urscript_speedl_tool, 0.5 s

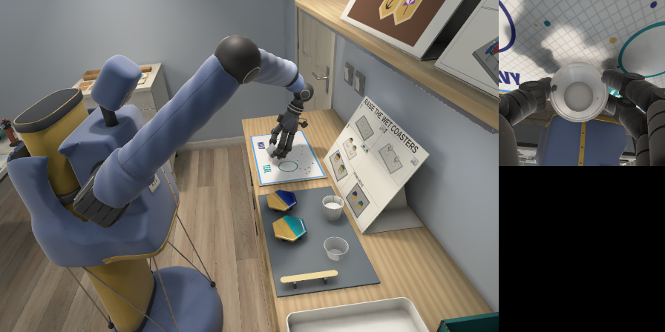R 46 700 1168, -46 88 -10, 24 1 -97, 49, tips 0 -41 176, 15 31 178, -15 30 178. Base. Camera 746, -5 55 83, 100 8 0

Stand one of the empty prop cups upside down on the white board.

speedl(in_tool([-0.014, 0.001, 0.001, 0.00, 0.94, 0.01]), a=5)
rq_move(120)
set_thumb([0.000, -0.020, 0.000])
set_index([0.000, 0.035, 0.000])
set_middle([0.000, 0.037, 0.000])
set_base([0.000, 0.000, 0.000])
